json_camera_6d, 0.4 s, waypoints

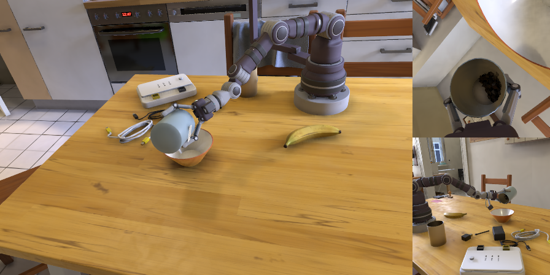R -77 -19 747, -75 55 -36, 51 83 21, 75. Camera 553, -11 -81 -58
{"arm": {"position": [-0.077, -0.019, 0.747], "rotation": [-0.417, 0.031, 0.908, 0.513, 0.833, 0.207], "gripper": 0.075}}

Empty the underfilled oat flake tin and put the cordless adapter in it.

{"arm": {"position": [-0.079, -0.035, 0.746], "rotation": [-0.334, 0.272, 0.902, 0.565, 0.824, -0.039], "gripper": 0.060}}
